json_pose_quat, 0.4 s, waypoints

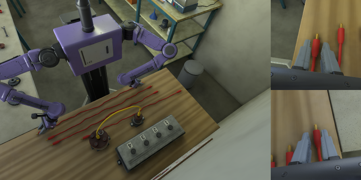R 267 -481 31, 0 -71 -70, -100 0 0, 24. L 267 246 29, 0 70 -71, 100 0 0, 25. Base. Camera 775 -194 988, -42 33 -85, 53 85 7
{"right": {"position": [0.267, -0.481, 0.031], "rotation": [0.271, 0.652, -0.654, 0.273], "gripper": 0.024}, "left": {"position": [0.267, 0.246, 0.029], "rotation": [0.270, -0.653, -0.655, -0.268], "gripper": 0.025}, "base": [0.000, 0.000, 0.000]}

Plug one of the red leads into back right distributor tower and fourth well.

{"right": {"position": [0.266, -0.487, 0.018], "rotation": [0.271, 0.652, -0.654, 0.272]}, "left": {"position": [0.267, 0.252, 0.018], "rotation": [0.269, -0.654, -0.655, -0.268]}}
